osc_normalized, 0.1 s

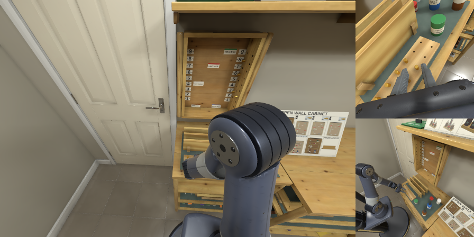R 396 96 944, 60 -39 -70, -54 -84 1, 31. Base. Camera 22 177 1563, 73 20 -65, 26 -97 0

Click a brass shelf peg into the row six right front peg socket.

[-0.004, 0.001, -0.013, 0.001, -0.001, -0.009, 0.43, 0.000, 0.000, 0.000]
